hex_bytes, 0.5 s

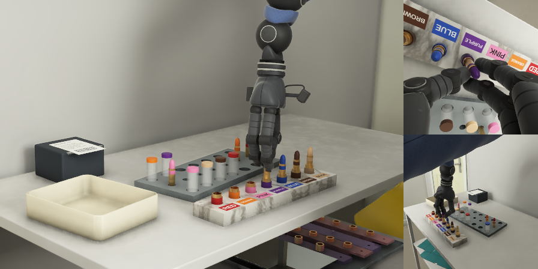R 143 387 1381, -5 98 -17, -40 -18 -90, 0, tips 0 -12 175, 15 15 179, -15 -1 173. Camera 472, 1 24 97, 100 -2 0

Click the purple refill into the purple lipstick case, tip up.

7FC7CE8E6800800800FFF8007EE8168007F27F3800800800
